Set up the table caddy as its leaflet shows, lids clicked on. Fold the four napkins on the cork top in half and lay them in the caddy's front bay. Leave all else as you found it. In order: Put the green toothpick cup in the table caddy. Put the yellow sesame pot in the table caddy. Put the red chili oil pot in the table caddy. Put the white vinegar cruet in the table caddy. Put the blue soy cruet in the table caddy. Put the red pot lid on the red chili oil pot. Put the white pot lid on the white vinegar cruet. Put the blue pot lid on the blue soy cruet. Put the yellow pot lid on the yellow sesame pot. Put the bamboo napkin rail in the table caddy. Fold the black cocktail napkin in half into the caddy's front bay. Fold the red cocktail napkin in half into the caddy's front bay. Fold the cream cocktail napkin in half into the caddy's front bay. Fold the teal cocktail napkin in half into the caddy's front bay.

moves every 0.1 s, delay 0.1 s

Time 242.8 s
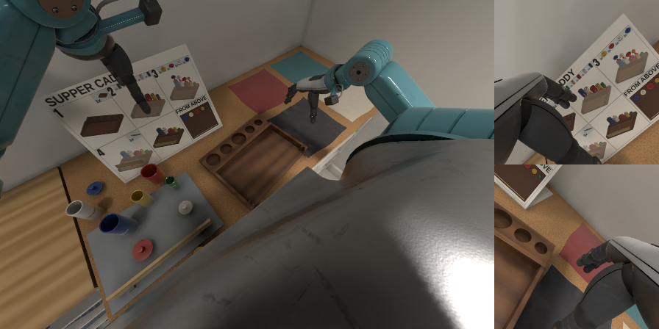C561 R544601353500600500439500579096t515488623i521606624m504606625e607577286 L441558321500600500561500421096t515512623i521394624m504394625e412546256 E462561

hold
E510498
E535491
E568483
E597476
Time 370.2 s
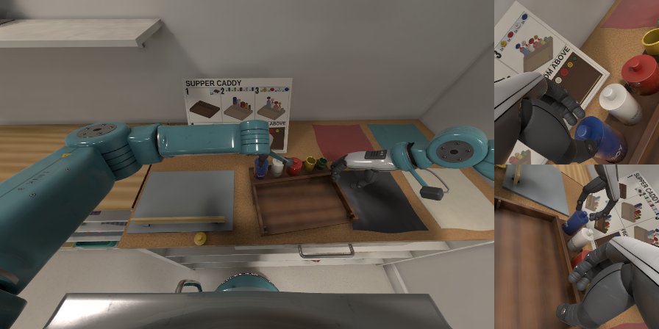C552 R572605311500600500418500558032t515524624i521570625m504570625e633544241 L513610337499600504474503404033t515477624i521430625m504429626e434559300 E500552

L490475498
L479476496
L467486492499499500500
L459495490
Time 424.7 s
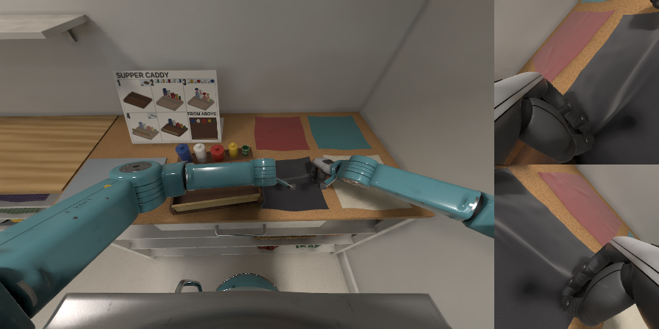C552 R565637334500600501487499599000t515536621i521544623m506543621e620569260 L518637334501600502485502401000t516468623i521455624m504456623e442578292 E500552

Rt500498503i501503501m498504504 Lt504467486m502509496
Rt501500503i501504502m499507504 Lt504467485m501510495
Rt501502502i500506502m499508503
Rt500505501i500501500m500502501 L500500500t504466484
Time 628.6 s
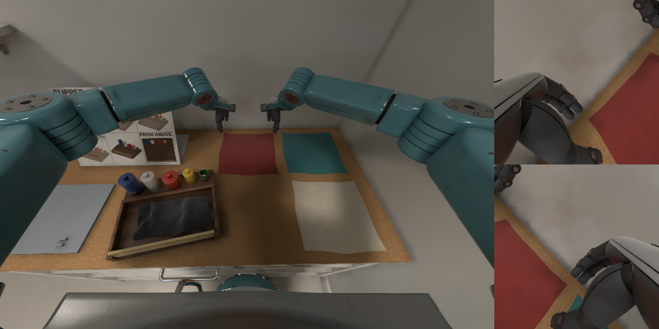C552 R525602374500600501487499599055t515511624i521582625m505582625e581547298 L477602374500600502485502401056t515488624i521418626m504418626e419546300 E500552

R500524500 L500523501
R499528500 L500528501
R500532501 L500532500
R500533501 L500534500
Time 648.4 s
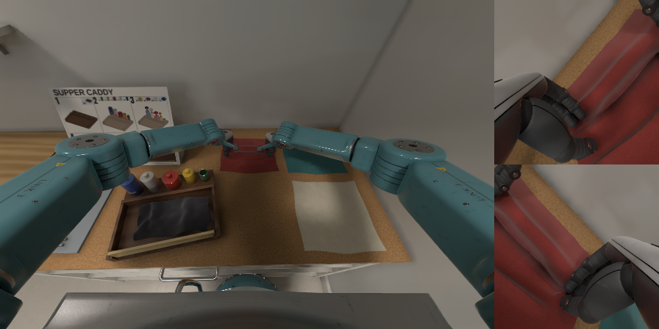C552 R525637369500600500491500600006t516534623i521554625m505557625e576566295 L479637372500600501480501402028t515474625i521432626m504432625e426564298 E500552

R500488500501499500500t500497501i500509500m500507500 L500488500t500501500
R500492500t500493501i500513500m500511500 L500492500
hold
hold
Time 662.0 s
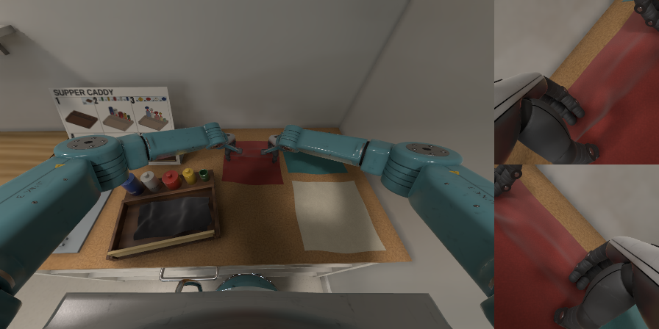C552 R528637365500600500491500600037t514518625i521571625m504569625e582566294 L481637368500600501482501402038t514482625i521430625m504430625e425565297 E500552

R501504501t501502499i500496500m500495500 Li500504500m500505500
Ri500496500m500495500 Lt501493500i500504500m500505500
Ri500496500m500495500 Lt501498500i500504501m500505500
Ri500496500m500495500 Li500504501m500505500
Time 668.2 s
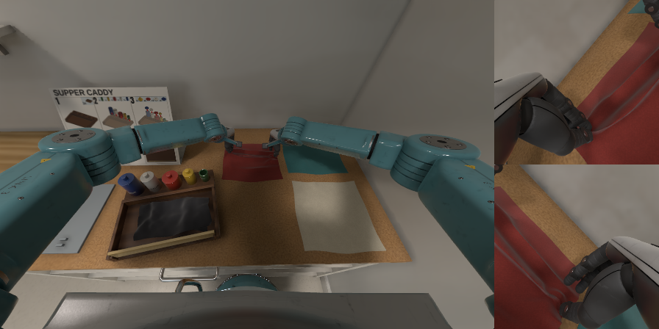C552 R529630365500600501491499600040t512519623i525574628m503573627e585562294 L481629368500600501482501402000t516463624i521453625m504457623e422561298 E500552

R503496499 L500491499
R503495499t501500500i498501499 L500491499
R503495499m500501500 L500491499
R503496499t501501500 L501490499
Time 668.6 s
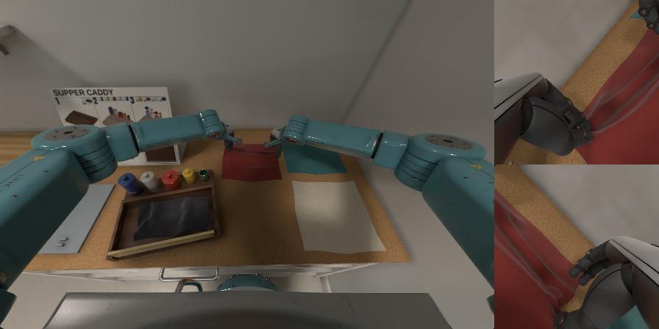C552 R530628364500600501491499600052t513513624i522580626m504580626e587561293 L481625367500600501482501402000t516463624i521453625m504457623e421559298 E500552

R503496498 L501490499e498492502
R503496498t502500501i499499500m501499500 L500491499
R503497499 L500493498
R502497500 L500495499
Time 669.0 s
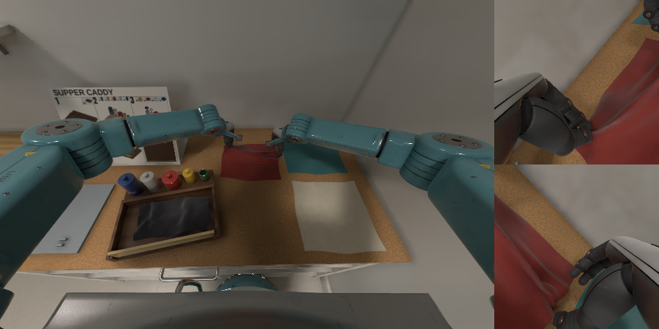C552 R531626364500600501491499600051t514514624i522580626m504580626e588560293 L482621367500600501482501402000t516463624i521453625m504457623e420556298 E500552

R502498500 L500496500
L500497500
hold
R500499499
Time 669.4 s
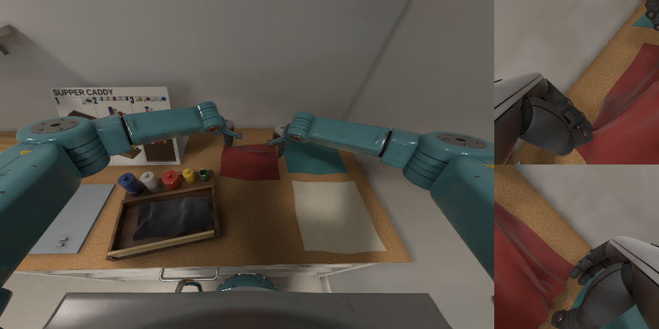C552 R532625364500600501491499600051t515514625i521579626m504580626e589560293 L482619366500600501482501402000t516463624i521453625m504457623e420556299 E500552

L500500500
R500500500
hold
hold
L500498500
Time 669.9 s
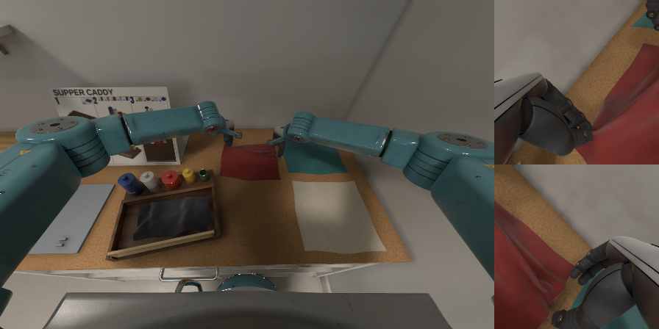C552 R532625364500600501491499600051t515514625i521579626m504580626e589560293 L482619366500600501482501402000t516463624i521453625m504457623e420555299 E500552

L500496499
R499499499 L499493499
L499491499
R499499500 L498488498
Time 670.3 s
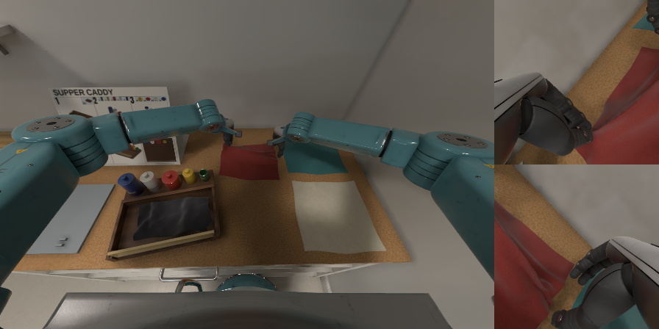C552 R532625363500600501491499600051t515514625i521579626m504580626e589560293 L481617366500600501482501402000t516463624i521453625m504457623e419555299 E500552

R499499500 L498486498
R499498499 L498486498
R499498499 L498487498
R499499499 L498488498
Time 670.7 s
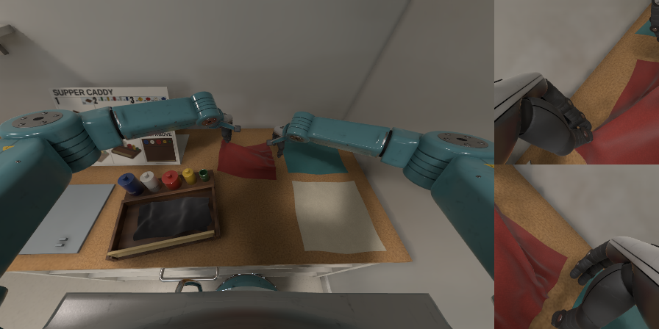C552 R531624363500600501491499600051t515514625i521579626m504580626e589560293 L481611365500600501482501402000t516463624i521453625m504457623e417552298 E500552

L499490499
L500493499
L500496499
hold
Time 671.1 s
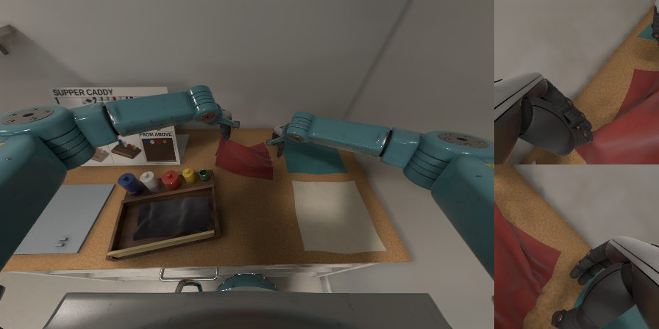C552 R531624363500600501491499600051t515514625i521579626m504580626e589560293 L480608365500600501482501402000t516463624i521453625m504457623e416550298 E500552

hold
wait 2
R498500500t500505500i500494500m500494500
R496500500500499500500
R493501500m500495499
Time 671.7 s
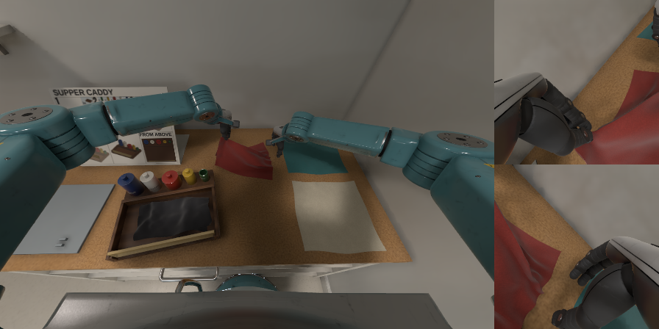C552 R530624363500600501491499600046t515516625i521576626m504577626e589560293 L480608365500600501482501402000t516463624i521453625m504457623e415550298 E500552

R491502500i500497499
R489502500500499500500t500502500i500500499
R486502499
R484503499500498500500i500501500
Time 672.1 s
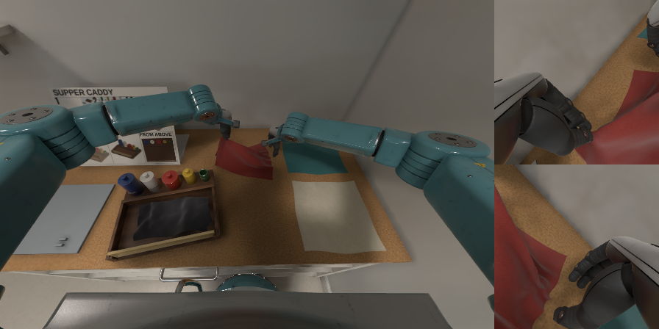C552 R525625363500600501489499599039t516519625i521573625m505573625e585561294 L480608365500600501482501402000t516463624i521453625m504457623e416550298 E500552

R483504500
R485508500
R488512499500499500500
R492515500e491505501
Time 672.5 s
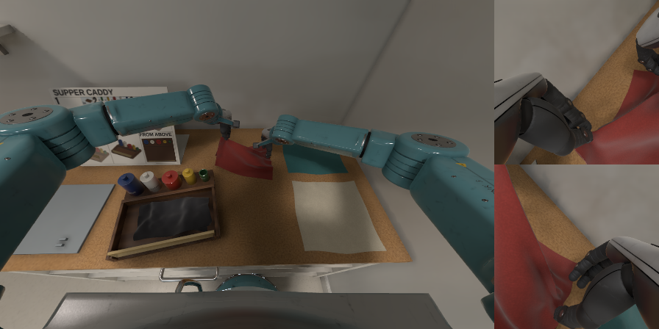C552 R520627363500600500488499599039t516520625i521573625m505573625e581562295 L480608365500600501482501402000t516463624i521453625m504457623e416550298 E500552

R495516500e492505500
R497515500
R499514500
R500512500
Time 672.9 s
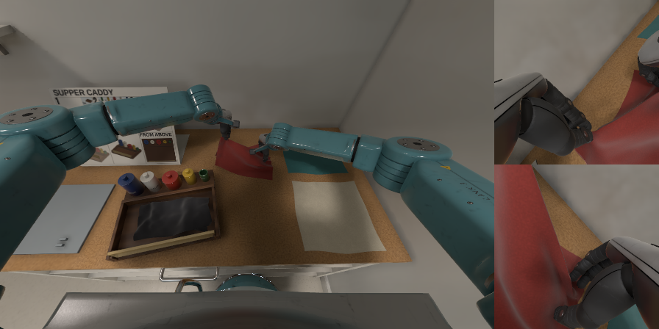C552 R518634363500600500487499599039t516520625i521573625m505573625e577565295 L480608365500600501482501402000t516463624i521453625m504457623e416550298 E500552

R500509500
R499507500
R500504500
hold
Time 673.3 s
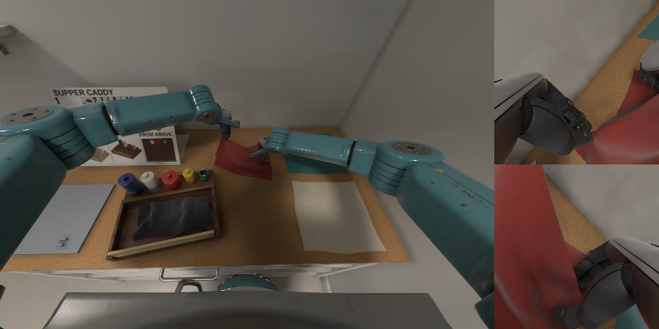C552 R518637363500600501487499599039t515520625i521573625m505573625e576567295 L480608365500600501482501402000t516463624i521453625m504457623e416550299 E500552

hold
R500503500
Rt500501499
Rt500504499i500498500m500498500
Rt500506500i500496500m500496500
Rt500505500
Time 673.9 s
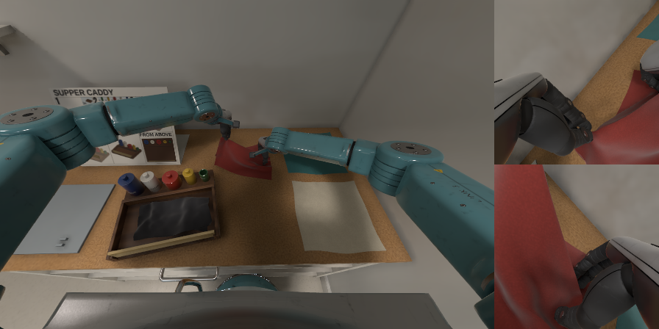C552 R517637363500600500487500599037t515520624i521572625m505572625e576567295 L480608365500600501482501402000t516463624i521453625m504457623e416550299 E500552

R501502501t501500500i500496500m500496500
Rt501499500i500496500m500496500
Ri500496500m500496500
Ri500496500m500496500
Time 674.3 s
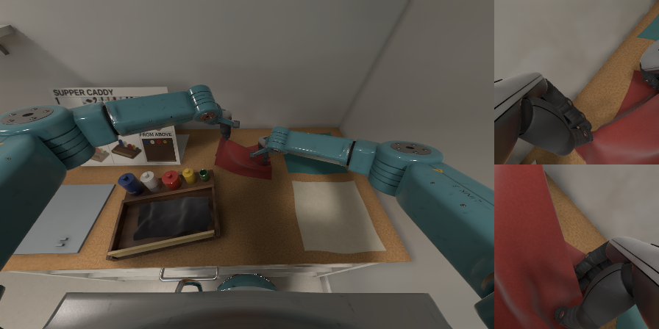C552 R517637363500600500487500599033t515519624i521567625m505567625e576567295 L480608365500600501482501402000t516463624i521453625m504457623e416550298 E500552

Ri500496500m500496500
Ri500496500m500496500
Ri500496500m500496500
Ri500496500m500496500
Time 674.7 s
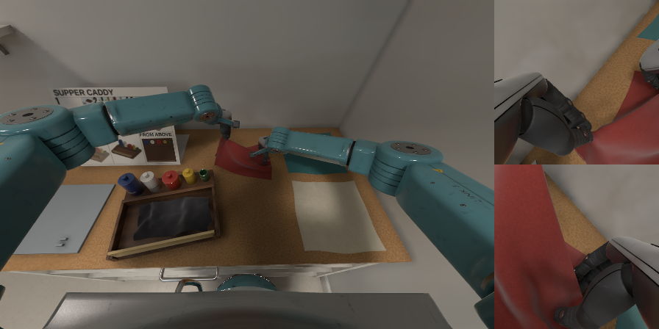C552 R517637363500600500487500599029t515519625i521563625m505563625e576567295 L480608365500600501482501402000t516463624i521453625m504457623e416550299 E500552

Ri500495500m500496500
Ri500495500m500496500
Ri500495500m499496500
Ri500495500m499496500
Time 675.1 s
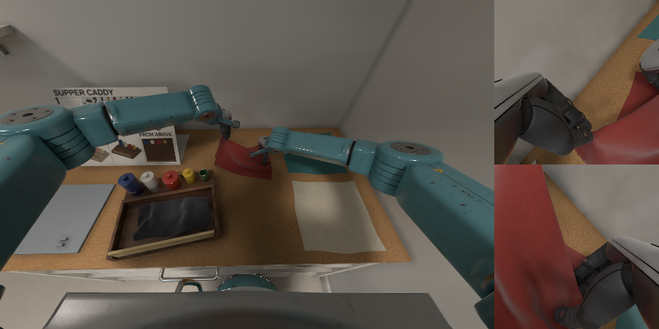C552 R517637363500600500487499599024t515519625i521558626m505558625e576567295 L480608365500600501482501402000t516463624i521453625m504457623e416550298 E500552

Ri500494500m500495500
Ri500493499m500495500
Ri500492499m500495500
Ri500496499m500495500
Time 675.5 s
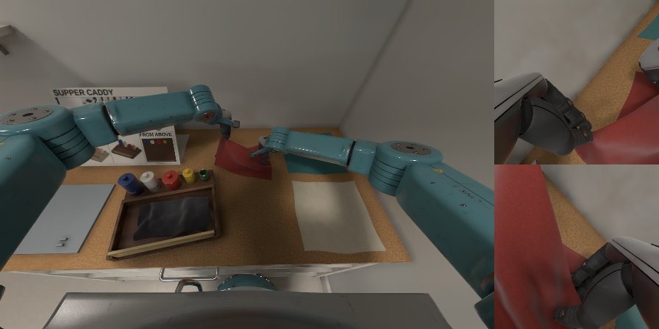C552 R518637363499600501487499599018t515519625i522553626m504551625e576567295 L480608365500600501482501402000t516463624i521453625m504457623e416550298 E500552

Rm500495500
Rt501514498i499494498m500497499
Rt501524495i498487495m501495497
Rt502531491i498482492m501492495
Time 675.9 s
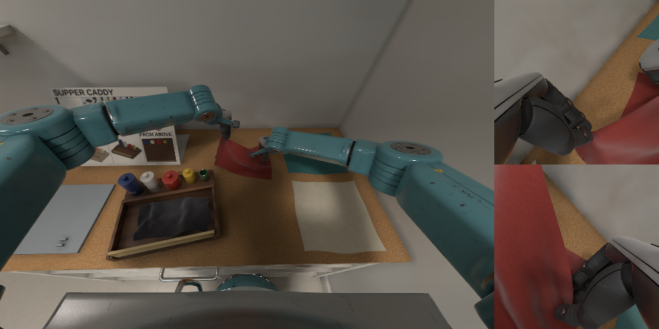C552 R518637363500600501487499599008t516525624i521548625m504548625e576567295 L480608365500600501482501402000t516463624i521453625m504457623e416550298 E500552

Rt502524492i498485493m501492496
hold
Rt502524491m500492496
hold
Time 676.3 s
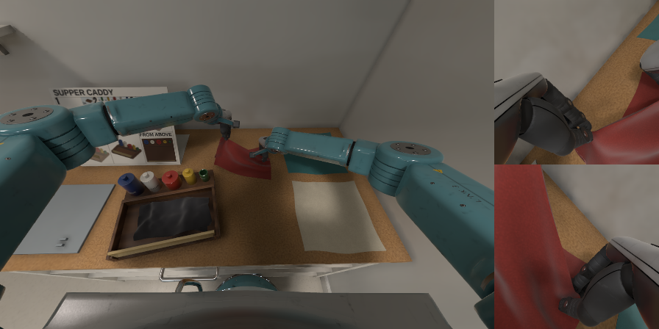C552 R518638363500600501487499599000t516531623i521544623m506546624e576567295 L480608365500600501482501402000t516463624i521453625m504457623e416550298 E500552

R500501501t502525491m500492496
hold
hold
R501501501t502525491
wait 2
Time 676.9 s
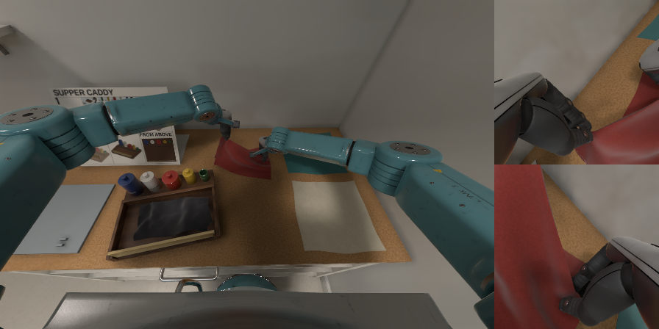C552 R518638364500600501487499599000t516531623i521545624m503545624e575567295 L480608365500600501482501402000t516463624i521453625m504457623e416550298 E500552

R500501501
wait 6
R501498501
R502494501
R503489501t502525491
R503485500
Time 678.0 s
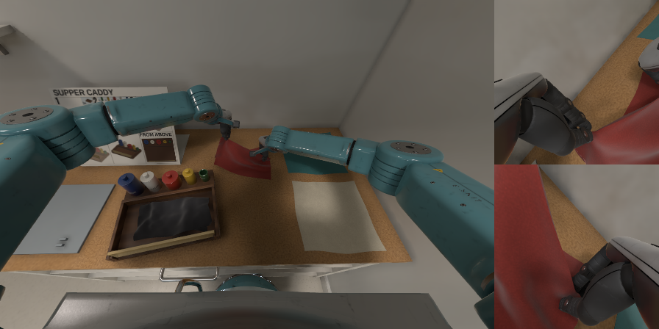C552 R518637364500600501487499599000t516532624i521545624m503545624e576567295 L480608365500600501482501402000t516463624i521453625m504457623e416550298 E500552

R503484500
R503484500
R502488500
R501493500
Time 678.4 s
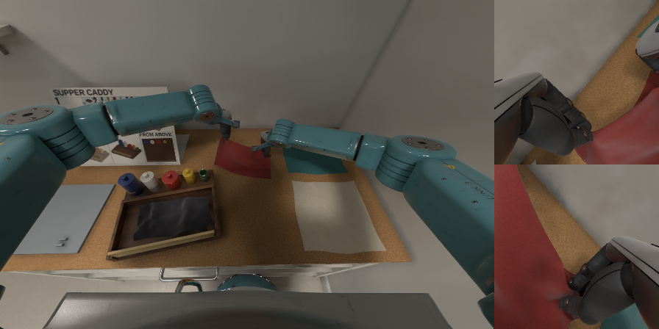C552 R519630364500600501487499599000t516533624i521545624m503544624e579564295 L480608365500600501482501402000t516463624i521453625m504457623e416550298 E500552

hold
R500499500
hold
hold
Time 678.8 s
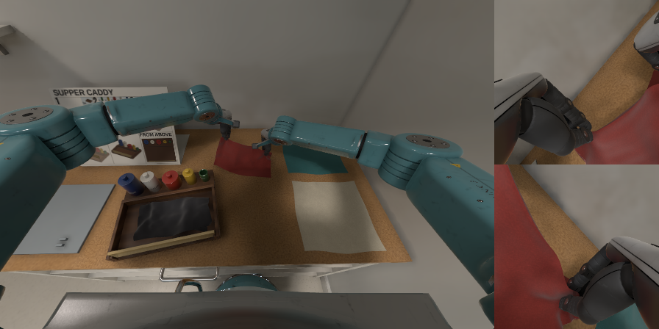C552 R519628364500600501487499599000t516533624i521545624m503544624e579563295 L480608365500600501482501402000t516463624i521453625m504457623e416550298 E500552

hold
hold
hold
hold
Rt502524491
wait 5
Rt502524491
hold
hold
hold
R501497500 L499498500
R501493500t502523491m502495497e503493502 L499496501i498515493m501503498
R502488501t502522492i498486493 L499492501500499500500t501480492e499493501
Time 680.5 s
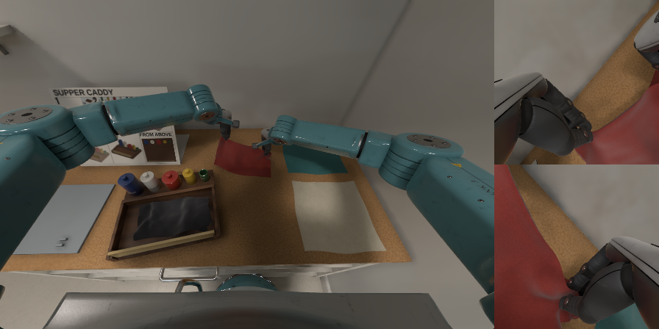C552 R520627364500600501487499599000t516533624i521546624m503544624e579563295 L480607365500600501482501402000t516463624i521453625m504457623e415550298 E500552

R503484502t501521492 L498490501
R504479502 L497487502500499500500i498514493
R505475501t501520493 L497485502500498500500
R506472502i499487494 L497482503
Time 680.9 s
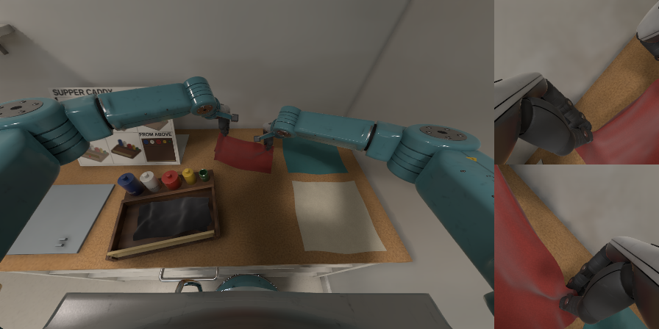C552 R521620364500600501487499599000t516533624i520546624m506545625e582558296 L479602365500600501483501401000t516463624i521453625m506456624e415547299 E500552

R506470502 L498481503500499500500t501481492
R504469502 L498481503
R504469503m498495497e504482502 L498481504
R503469504e502481502 L499481504
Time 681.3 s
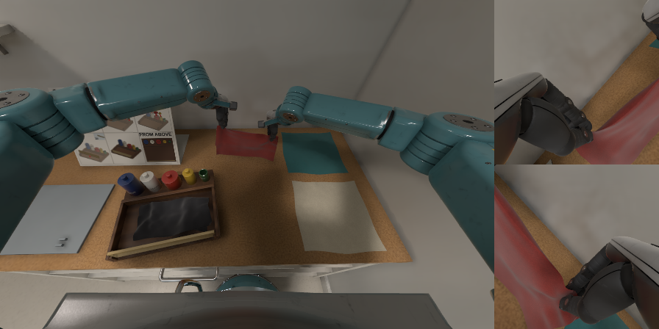C552 R523605365500600501487499599000t515533624i520546624m506545625e585550296 L478593367500600501485501401000t516463624i522453625m506456624e415543299 E500552

R502469504t502520493 L499481504i497514494
R500469505 L499480504
R500469505 L499481504499500500500
R499469505 L499481504
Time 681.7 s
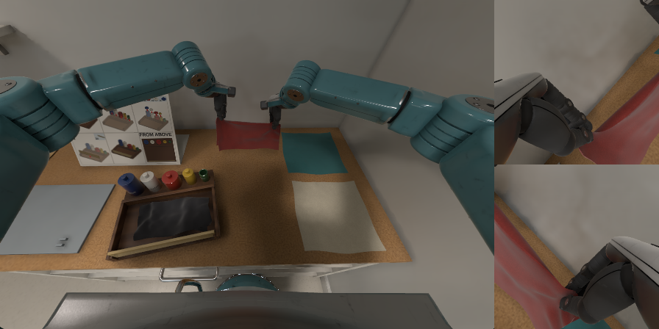C552 R524594367500600501487499599000t515533624i520546624m504543624e585546297 L478586368500600501485501401000t516464624i522454624m506457624e415540299 E500552

R499470505 L499481504
R500472505 L500482503
R500474505 L499484503e502489500
R500479504 L499487502
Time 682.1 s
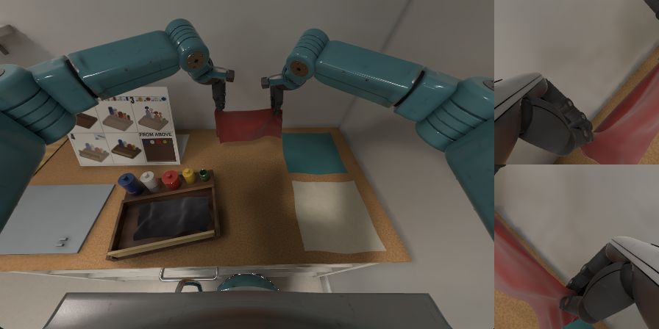C552 R524581369500600501487499599000t515533624i520546624m504543624e584540298 L477578370501600500485500401000t516464624i522454624m506456624e416536299 E500552

R499483503 L500490502
R500490501 L500493502
R500493501 L499496501t501481493
hold
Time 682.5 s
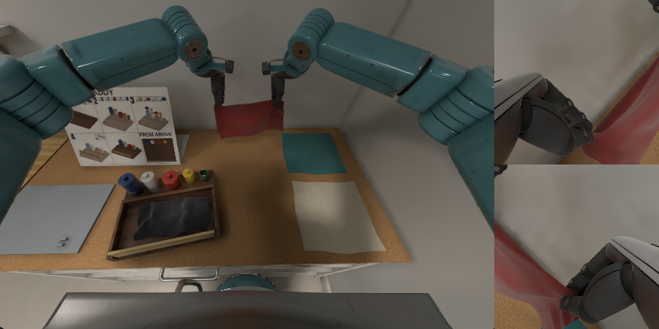C552 R524575370500600500487500599000t515533624i520546624m504543624e582536298 L477575371500600500485500401000t516464624i522454624m506456624e417533299 E500552

hold
hold
hold
hold
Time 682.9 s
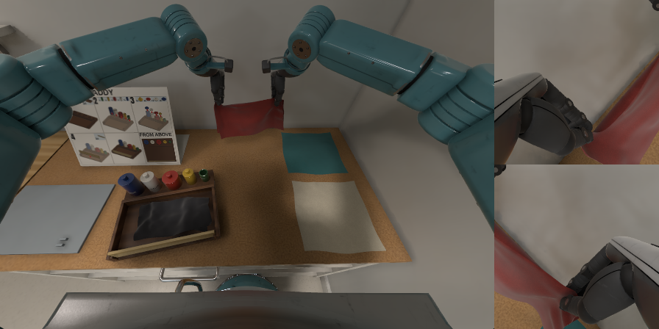C552 R523575370500600501487499599000t515533624i520546624m504543624e582536298 L477575371500600500485500401000t516464624i522454624m506456624e417533299 E500552

L500500500
hold
hold
hold
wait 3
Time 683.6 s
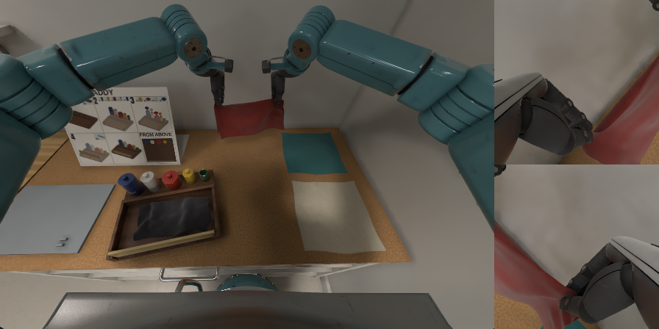C552 R523575370500600501487499599000t515533624i520546624m504543624e582536298 L477575371500600500485500401000t516464624i522454624m506456624e417533299 E500552

hold
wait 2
B499501500
B493506500
B484514500
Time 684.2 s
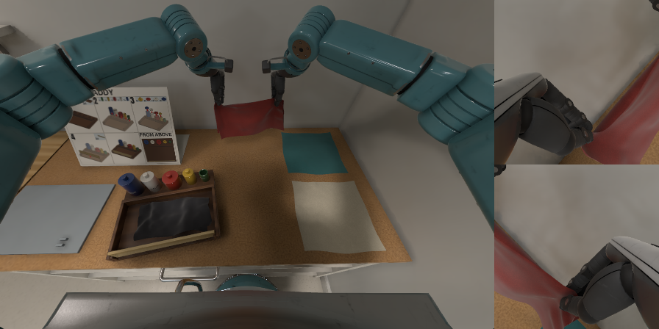C552 R523575370500600501487499599000t515533624i520546624m504543624e582536298 L477575371500600500485500401000t516464624i522454624m506456624e417533299 E500552

B475522500
R498498498500500499500 B468529500
R499499499 B462534501
B457538501
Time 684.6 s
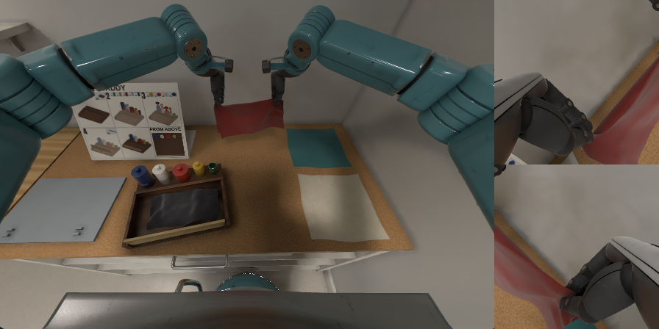C552 R523575370500600500487500599000t515533624i520546624m504543624e582536298 L477575371500600500485500401000t516464624i522454624m506456624e417533299 E500552

B454541500
B453542500
L500500500 B454541500
B458538500
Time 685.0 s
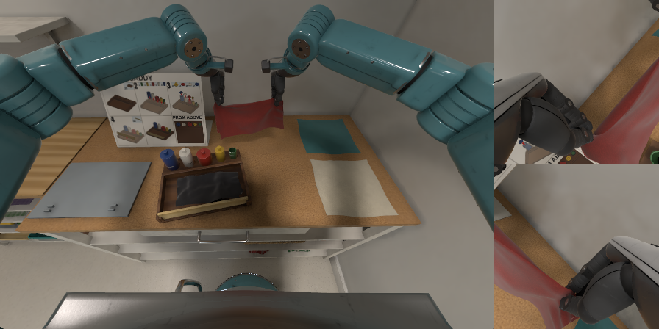C552 R523574370500600500487500599000t515533624i520546624m504543624e582536299 L477574371500600500485500401000t516464624i522454624m506456624e417533300 E500552

B463533501
B468528501
B475522500
B484514500
